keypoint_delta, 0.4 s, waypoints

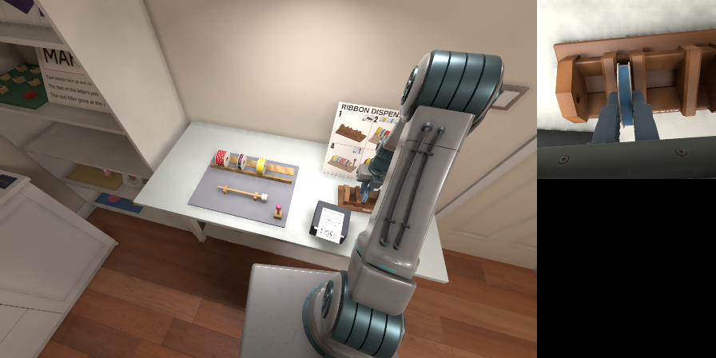R 367 689 465, 0 100 0, 98 0 -19, 12. Base. Camera 1568, 0 80 60, 100 0 0

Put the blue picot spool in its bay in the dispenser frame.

R500500500485501502514501497 B500500500
